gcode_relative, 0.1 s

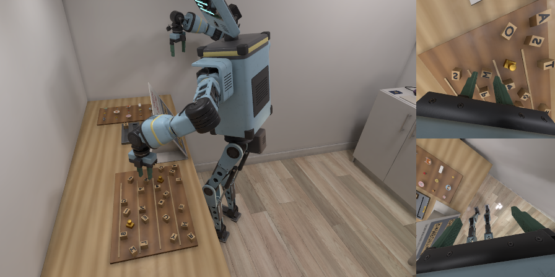R 481 -185 356, 0 0 -100, 0 -100 0, 110. L 135 595 57, -1 0 -100, -99 -15 1, 36. Base. Camera -522 1237 849, 39 -73 -56, -87 -49 2

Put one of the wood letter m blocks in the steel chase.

T2 G91 G1 X-0.6 Y0.3 Z-2.6
